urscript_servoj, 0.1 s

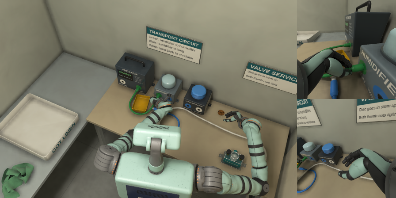R joints 14 57 15 118 100 -89 91, 461 -322 251, 15 74 -66, 93 -34 -17, 23, tips 13 22 104, 20 57 106, 5 57 105. L joints 53 -1 -25 51 -3 -95 166, 665 113 57, 69 -7 -72, -10 -99 0, 5, tips 8 -31 105, 20 -46 105, 6 -52 107. Torso joints 303. Base. Camera -456 -94 1569, 59 14 -80, 19 -98 -3
servoj([0.2366, 0.9874, 0.2688, 2.0543, 1.7408, -1.5482, 1.5798]) # right
rq_move(184) # right
set_thumb([0.013, 0.022, 0.104]) # right
set_index([0.020, 0.057, 0.106]) # right
set_middle([0.005, 0.057, 0.105]) # right
servoj([0.9257, -0.0118, -0.4298, 0.8939, -0.0472, -1.6639, 2.8988]) # left
rq_move(238) # left
set_thumb([0.008, -0.031, 0.105]) # left
set_index([0.020, -0.046, 0.105]) # left
set_middle([0.006, -0.052, 0.107]) # left
set_torso([0.303])
set_base([0.000, 0.000, 0.0000])

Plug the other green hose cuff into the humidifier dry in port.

servoj([0.2424, 0.9853, 0.2631, 2.0450, 1.7392, -1.5480, 1.5754]) # right
set_thumb([0.013, 0.022, 0.105]) # right
servoj([0.9823, -0.0237, -0.4335, 0.7854, -0.0506, -1.6122, 2.9092]) # left
rq_move(255) # left
set_thumb([0.013, -0.044, 0.101]) # left
set_index([0.019, -0.040, 0.103]) # left
set_middle([0.005, -0.043, 0.103]) # left
set_base([0.000, 0.000, 0.0007])
